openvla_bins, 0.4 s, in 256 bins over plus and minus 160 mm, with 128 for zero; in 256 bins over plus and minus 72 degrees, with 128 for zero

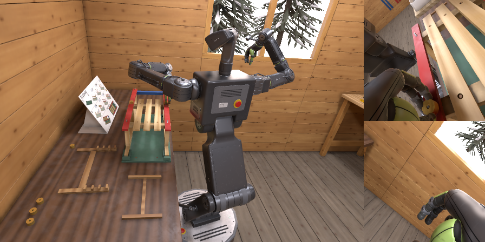R 468 -415 1550, -7 87 48, -19 -49 85, 34, tips 15 22 125, 24 71 126, 6 72 126, -10 40 66, -22 39 60. L -103 -132 1493, -6 87 49, -26 -49 83, 17, tips 17 -32 124, 25 -66 125, 5 -61 125, -10 -43 56, -22 -42 51. Base. Camera 831, 7 -87 -48

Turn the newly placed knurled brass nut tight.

128 128 127 128 128 128 92 128 128 128 128 128 128 128 128 128 128 128 128 128 128 128 128 128 127 127 137 133 0 136 127 128 127 129 128 128 130 127 128 128 128 128 128 128 128 128 128
